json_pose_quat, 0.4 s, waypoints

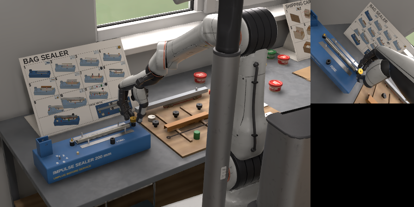R 556 91 103, 0 -1 -100, 92 39 -1, 25, tips 21 43 176, 34 90 178, 9 90 178, -14 57 94, -30 55 84. Base. Camera -729 631 887, 80 -39 -47, -43 -90 1
{"arm": {"position": [0.556, 0.091, 0.103], "rotation": [0.001, 0.551, 0.835, -0.007], "gripper": 0.025, "thumb": [0.021, 0.043, 0.176], "index": [0.034, 0.090, 0.178], "middle": [0.009, 0.090, 0.178], "ring": [-0.014, 0.057, 0.094], "little": [-0.030, 0.055, 0.084]}, "base": [0.000, 0.000, 0.000]}

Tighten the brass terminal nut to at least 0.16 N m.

{"arm": {"position": [0.558, 0.092, 0.103], "rotation": [0.001, 0.366, 0.931, -0.001], "middle": [0.009, 0.089, 0.178], "ring": [-0.014, 0.057, 0.093]}}
